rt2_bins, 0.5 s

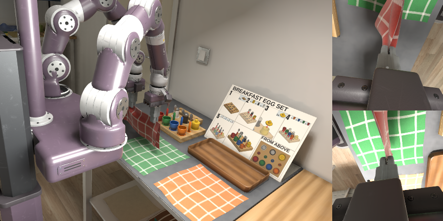R 397 -9 964, -1 0 -100, 100 -1 -1, 2. L 400 159 965, 0 0 -100, -100 1 0, 2. Base. Camera -269 -773 1474, 63 66 -42, 75 -65 11

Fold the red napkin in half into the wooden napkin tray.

0 128 127 128 128 128 128 250 128 127 128 128 128 128 250 127 27 127
